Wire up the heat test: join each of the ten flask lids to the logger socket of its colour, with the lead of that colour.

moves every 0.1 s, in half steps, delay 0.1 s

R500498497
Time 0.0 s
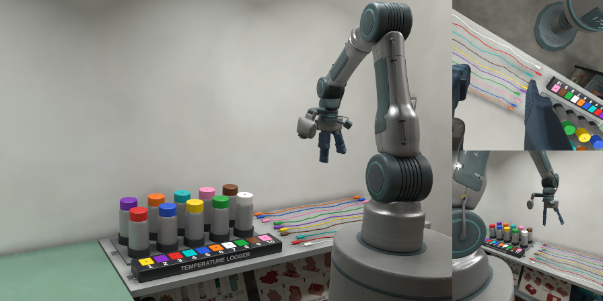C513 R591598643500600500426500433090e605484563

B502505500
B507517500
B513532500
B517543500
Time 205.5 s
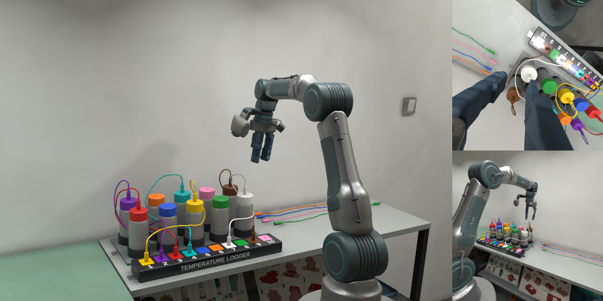C513 R531601650489599499426491433040e571536561

R536492511483554489500
R539502514483554492500
R543510515481554494500
R543518515480552495500
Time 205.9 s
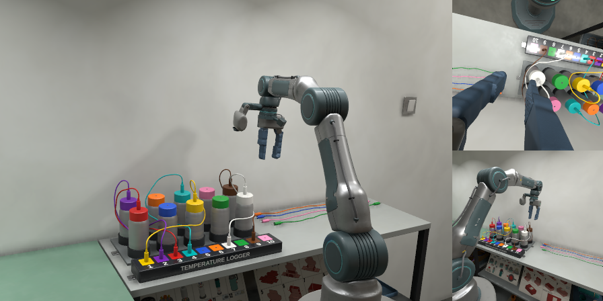C513 R538600653493599489406490467040e570540568

R545526519479552497500
R543532521476552500500
R542538522475552501500
R539544525475550504500
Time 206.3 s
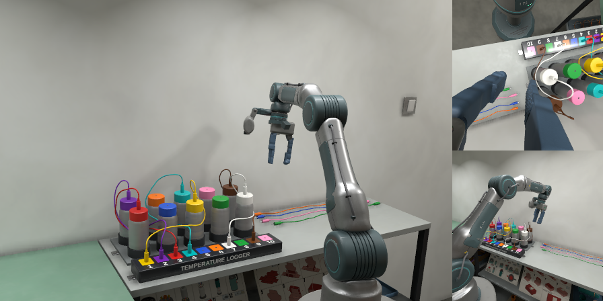C513 R548606658488596476401489507040e573546579

R537550528472550507500
R534554531469548510500
R531558534469546513500
R526562537470544516500
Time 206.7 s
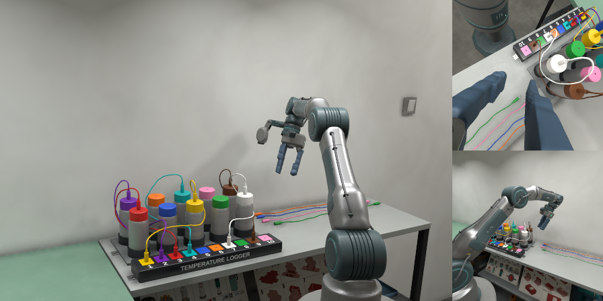C513 R555617665472589464410489543040e579557592

R522566539468542520500
R517572540467542524500
R515576540469542528500
R512580541470540530500
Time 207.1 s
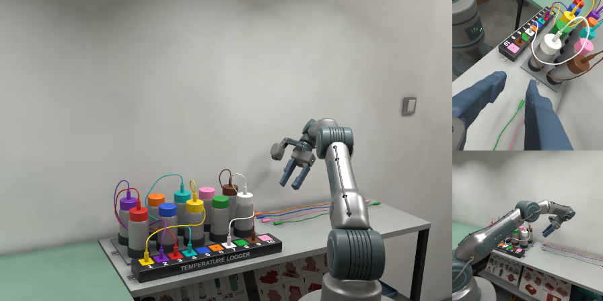C513 R560632673447573457430491571040e588573605

R508586542473538532500
R503592544475536534500
R498592538479532532500
R491586527483526528500
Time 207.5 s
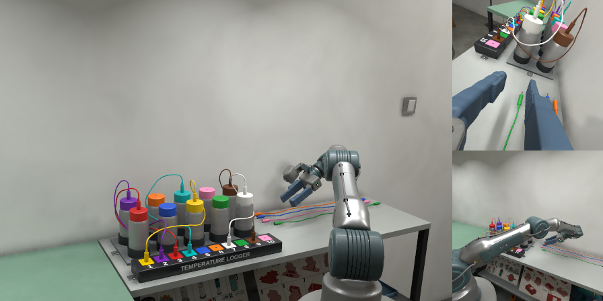C513 R561651683422550462453493588040e598594615

R489568515489516517500
R489550506496508510500
R492524500500504503500
hold
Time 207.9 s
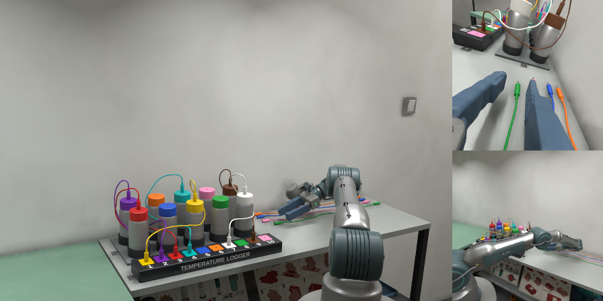C513 R559664686413537467463495593040e601610618

R498496496
R500498497500500500500
hold
R500496497
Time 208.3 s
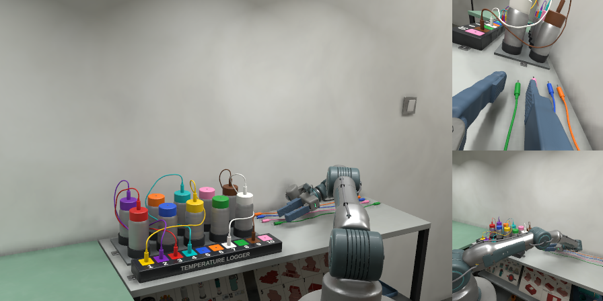C513 R559665686413537468463495593040e601610618

hold
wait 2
R498496496
hold
hold
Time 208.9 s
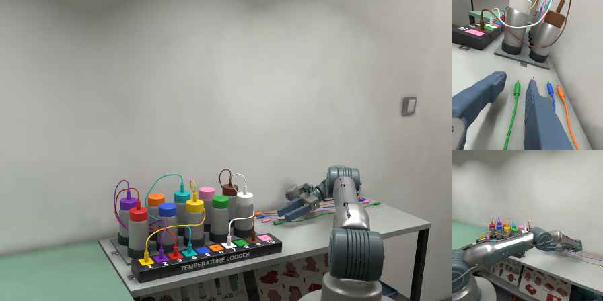C513 R559665686413537468463495593040e601610618

hold
R492508485500498500484
R488520475500494500500
R483522477
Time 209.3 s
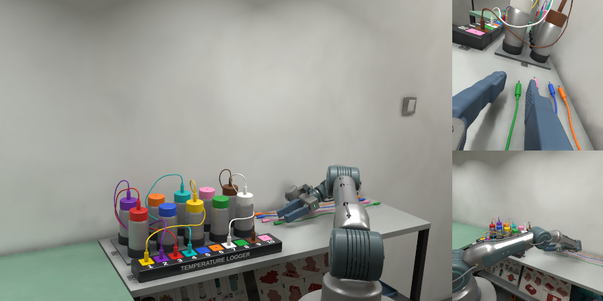C513 R558666685413537467463495593038e601609618

R487518485
R487514491
R488512492
R491506495
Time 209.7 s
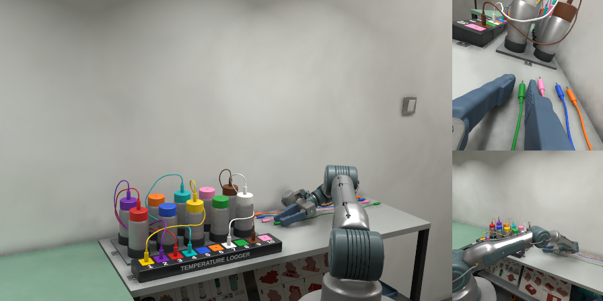C513 R555670683414537465461495592024e599608618

R496502496501500499476
hold
hold
hold
